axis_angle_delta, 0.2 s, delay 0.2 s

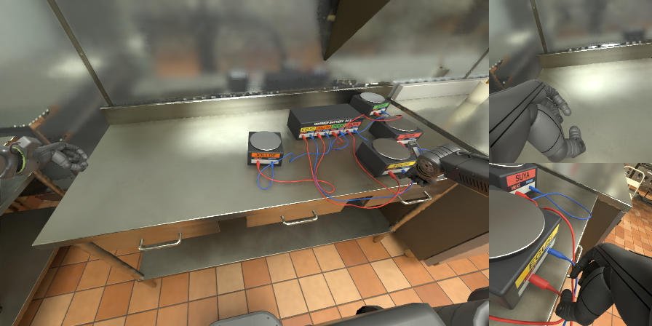R 447 -681 56, 34 11 -93, -6 -99 -14, 10, tips 14 24 90, 14 56 92, 5 37 62, -9 34 55, -18 33 50. L 561 363 208, 20 -51 -84, -94 -34 -2, 9, tips 14 -24 91, 14 -55 92, 5 -36 62, -8 -34 56, -18 -33 50. Base. Head -10 45. Camera 133 -15 563, 70 -12 -71, -17 -98 0

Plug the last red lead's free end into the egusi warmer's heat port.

right position: -0.4 0.0 0.6; rotation: 0.73 0.44 0.52 0.1; gripper: 1.0; thumb: 0.0 0.0 0.0; index: 0.0 0.0 0.0; middle: 0.0 0.0 0.0; ring: 0.0 0.0 0.0; little: 0.1 0.0 -0.1
left position: 0.0 0.0 0.0; gripper: 1.0; thumb: 0.0 0.0 0.0; index: 0.0 0.0 0.0; middle: 0.0 0.0 0.0; ring: 0.0 0.0 -0.1; little: 0.1 0.0 -0.1
base: 0.0 0.0 0.0
